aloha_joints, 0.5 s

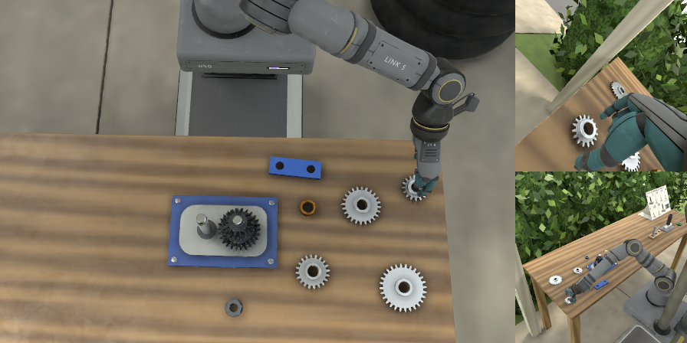R joints -20 49 50 91 -84 62 103, 413 389 48, 0 0 -100, 100 1 0, 42, tips 13 2 105, 13 77 106, 5 36 62. Torso joints 534. Base. Camera 708 86 1035, -28 -1 -96, -3 100 0
[-0.347, 0.858, 0.881, 1.595, -1.474, 1.079, 1.804, 0.52, 0.013, 0.002, 0.105, 0.013, 0.077, 0.106, 0.005, 0.036, 0.062, 0.534, 0.000, 0.000, 0.000]

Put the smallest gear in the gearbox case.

[-0.343, 0.874, 0.872, 1.595, -1.502, 1.034, 1.774, 0.52, 0.013, 0.002, 0.105, 0.013, 0.077, 0.106, 0.005, 0.036, 0.062, 0.534, 0.000, 0.000, 0.000]
